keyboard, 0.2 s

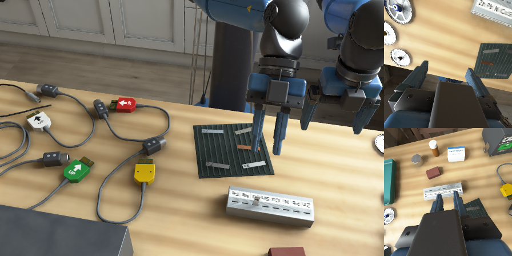R 144 480 402, -11 75 -66, -99 0 16, 28. L 293 509 488, 0 100 0, -100 0 8, 94. Camera 609, 2 74 68, 100 -3 0

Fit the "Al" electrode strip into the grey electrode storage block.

esc
